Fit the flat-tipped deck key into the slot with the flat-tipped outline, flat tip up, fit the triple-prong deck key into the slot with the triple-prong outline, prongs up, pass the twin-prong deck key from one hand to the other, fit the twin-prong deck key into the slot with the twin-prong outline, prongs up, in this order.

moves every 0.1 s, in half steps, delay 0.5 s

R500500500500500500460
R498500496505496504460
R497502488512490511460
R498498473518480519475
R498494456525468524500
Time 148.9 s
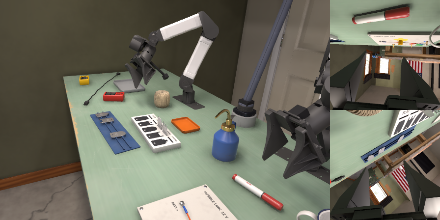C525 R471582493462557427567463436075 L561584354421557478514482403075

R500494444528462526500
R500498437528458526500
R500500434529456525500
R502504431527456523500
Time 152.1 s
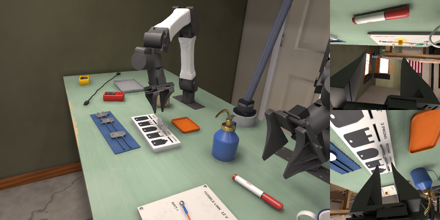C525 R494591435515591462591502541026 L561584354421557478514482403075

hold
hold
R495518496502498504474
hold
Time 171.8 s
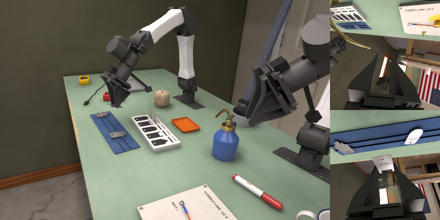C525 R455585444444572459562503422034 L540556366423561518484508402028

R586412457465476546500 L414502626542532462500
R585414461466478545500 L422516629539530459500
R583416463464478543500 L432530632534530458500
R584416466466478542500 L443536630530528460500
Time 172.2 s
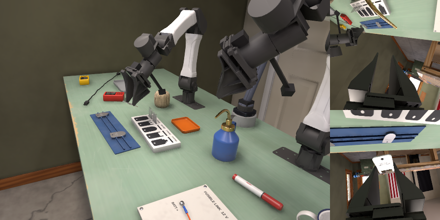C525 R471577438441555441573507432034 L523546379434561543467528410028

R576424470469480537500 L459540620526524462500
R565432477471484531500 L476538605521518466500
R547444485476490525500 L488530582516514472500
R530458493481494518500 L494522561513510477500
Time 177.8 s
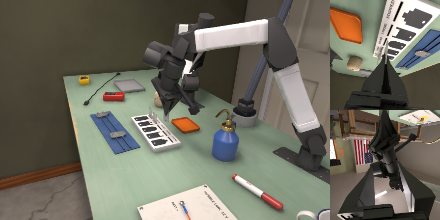C525 R516548450454522414588520457054 L498587429476587544409495460001

hold
L490534500503498500500
L491544498511494496500
L499560494510494490500
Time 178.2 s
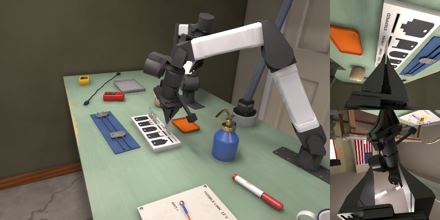C525 R516548450454522414588520457054 L498593429478588542407493465001

L510566493507494485500
L504556485500496487500
L495542481494500491500
L488540476491500496500
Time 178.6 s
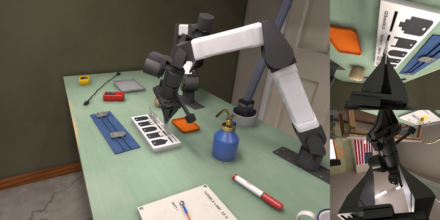C525 R516548450454522414588520457054 L497594429477588542407492464001

L478540473490500497500
L470538470489500502500
L466534472492498504500
L482516491495500506500
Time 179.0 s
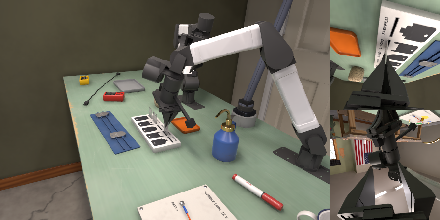C525 R516548450454522414588520457054 L498597428478587544407495463001

L494498508500498510500
L503498510498498509500
L509510504496498505500
L514528498493496500500
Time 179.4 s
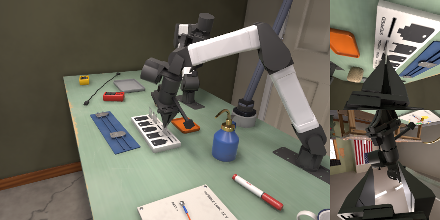C525 R516548450454522414588520457054 L497598428479587544407496464001

L516554495492496491500
L519560495491496488500
L518560493
hold
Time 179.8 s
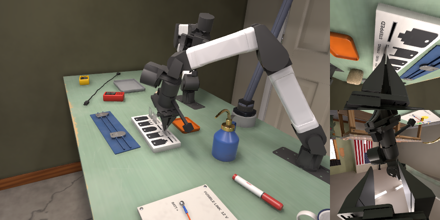C525 R516548450454522414588520457054 L497600429479587544407496464001

hold
L512534497494498491525
L507514500495498494500
L507510500
L506500502496498495500
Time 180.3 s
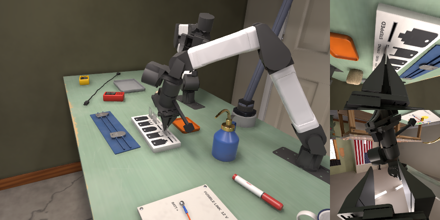C525 R516548450454522414588520457054 L497600429478587544407495463001

L510468500497498498500
L514428498499498502500
L518394486499494502500
L527366475498490503540
L541346466499486504540
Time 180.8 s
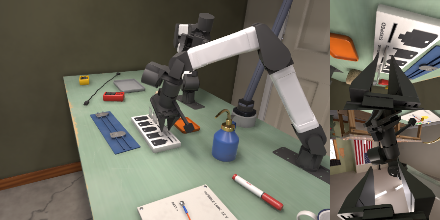C525 R516548450454522414588520457054 L497600429478587543407495463026

L560340460499482504531
L578350457499482502500
L588366454498480499500
L586386457498482496500
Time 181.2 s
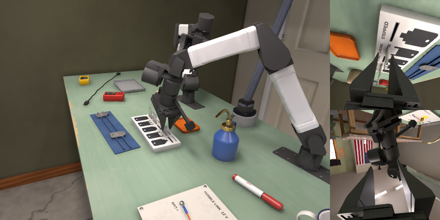C525 R516547450454522414588520457054 L498598429479588543407496463026

L576406463498484496500
L560430470
L544448476498490499500
hold
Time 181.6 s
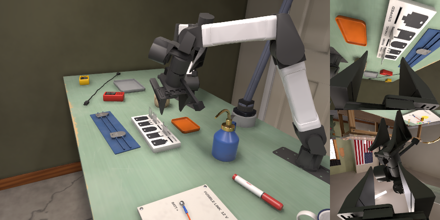C525 R516547450454522414588520457054 L504577425474587543409493459070

hold
hold
hold
hold
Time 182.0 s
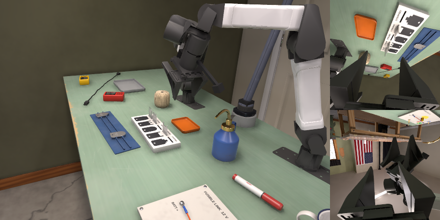C525 R516547450454522414588520457054 L513565421472587542411494455070

hold
hold
hold
hold
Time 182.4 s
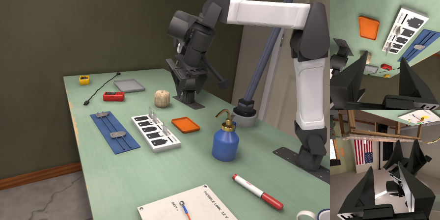C525 R517547450454522414588520457054 L515564421473587541411494454070

hold
hold
hold
hold
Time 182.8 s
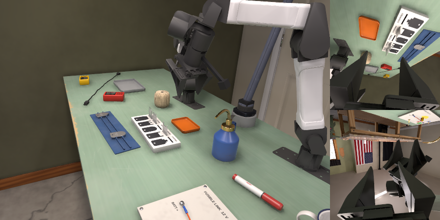C525 R517547450454522414588520457054 L515564421473587541411494454070

hold
hold
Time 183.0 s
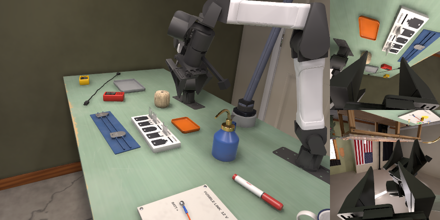C525 R517547450454522414588520457054 L515564421473587541411494454070

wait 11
L510478487
done
